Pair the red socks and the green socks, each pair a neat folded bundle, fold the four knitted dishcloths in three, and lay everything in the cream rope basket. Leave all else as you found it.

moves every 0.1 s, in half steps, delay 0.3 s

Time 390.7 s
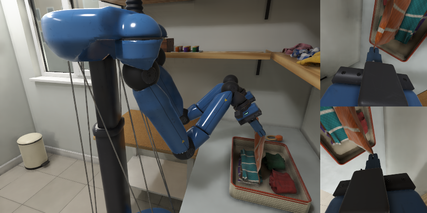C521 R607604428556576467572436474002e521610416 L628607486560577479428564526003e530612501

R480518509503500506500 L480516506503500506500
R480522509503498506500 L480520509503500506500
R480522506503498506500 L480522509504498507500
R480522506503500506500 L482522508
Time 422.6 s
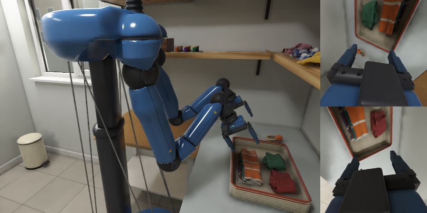C521 R591618429551584481579446471094e506617407 L617618499551584481421555529094e522615505

done
